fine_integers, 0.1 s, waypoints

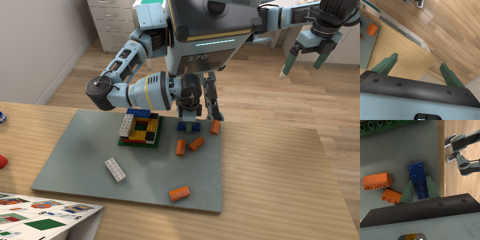R 413 -174 37, 0 0 -100, -95 31 0, 31. L 448 206 280, 0 0 -100, 0 100 0, 110. Base. Camera 889 -331 683, -61 15 -77, 24 97 0
41264,-17435,3664,-18395,25450,52,3123,44779,20556,27967,7,-31413,7,11000,0,0,0

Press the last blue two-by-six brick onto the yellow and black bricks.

41277,-17448,3694,-18260,25508,-62,2042,44779,20498,27978,7,-31413,6,11000,-13,-20,-2
